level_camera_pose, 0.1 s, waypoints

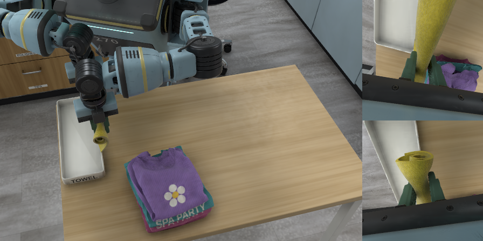R -281 885 902, 1 100 0, 94 -1 33, 23. L -227 884 745, 0 100 0, 95 0 31, 22. Base. Camera 1828, 1 75 66, 100 -1 0
R430721475501600500594499533023 L443721436500600500595500531022 B500500500

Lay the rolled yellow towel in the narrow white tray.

R430721475501600500594499533022 L443721436500600500595500532022 B505469474
